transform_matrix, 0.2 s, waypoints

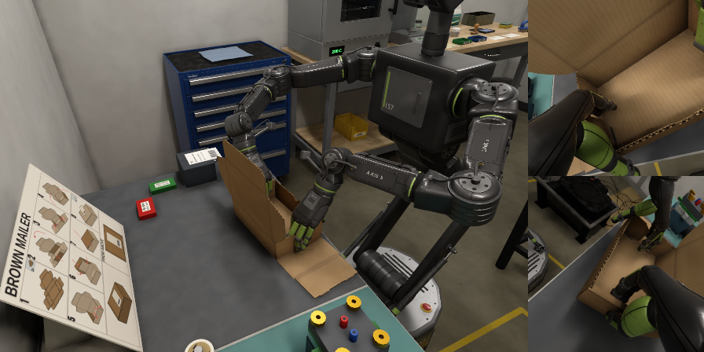R 530 -103 42, -1 -12 -99, -6 99 -12, 4, tips 16 37 123, 23 56 124, 6 56 123, -10 43 56, -22 42 51. L 489 95 27, -18 -7 -98, -97 -14 19, 96, tips 16 8 124, 20 -99 126, 5 -109 123, -14 -105 121, -28 -101 104. Base. Camera 912 670 687, -38 -74 -56, -88 47 -3
right matrix: -0.998 -0.064 -0.012 0.530 -0.062 0.990 -0.123 -0.103 0.020 -0.122 -0.992 0.042; gripper: 0.004; thumb: 0.016 0.037 0.123; index: 0.023 0.056 0.124; middle: 0.006 0.056 0.123; ring: -0.010 0.043 0.056; little: -0.022 0.042 0.051
left matrix: 0.147 -0.972 -0.183 0.489 -0.988 -0.136 -0.071 0.095 0.044 0.191 -0.981 0.027; gripper: 0.096; thumb: 0.016 0.008 0.124; index: 0.020 -0.099 0.126; middle: 0.005 -0.109 0.123; ring: -0.014 -0.105 0.121; little: -0.028 -0.101 0.104
base: 0.000 0.000 0.000

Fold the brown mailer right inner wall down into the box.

right matrix: -0.998 -0.067 -0.017 0.530 -0.064 0.990 -0.129 -0.104 0.025 -0.128 -0.991 0.027; gripper: 0.000; thumb: 0.017 0.055 0.116; index: 0.022 0.050 0.122; middle: 0.006 0.052 0.122; ring: -0.011 0.043 0.055
left matrix: 0.152 -0.960 -0.233 0.485 -0.987 -0.136 -0.084 0.097 0.049 0.243 -0.969 0.014; gripper: 0.095; thumb: 0.015 0.008 0.124; index: 0.021 -0.101 0.125; middle: 0.004 -0.108 0.124; ring: -0.012 -0.101 0.121; little: -0.028 -0.100 0.104
